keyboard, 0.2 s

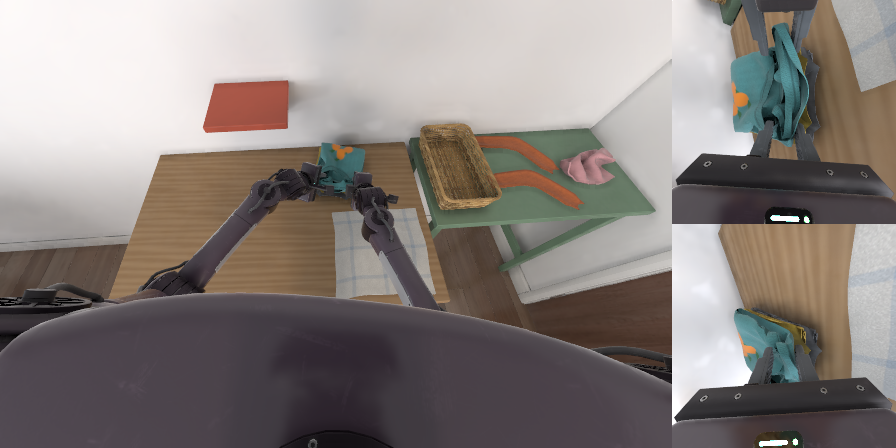R 65 650 492, -12 66 74, -8 74 -67, 30. L -51 645 507, 33 71 62, -25 70 -67, 30. Base. Camera 728, 0 88 47, 100 0 0

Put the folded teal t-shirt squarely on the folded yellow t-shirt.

R> r1 s1 k1 L> r1 s1 k1 z3
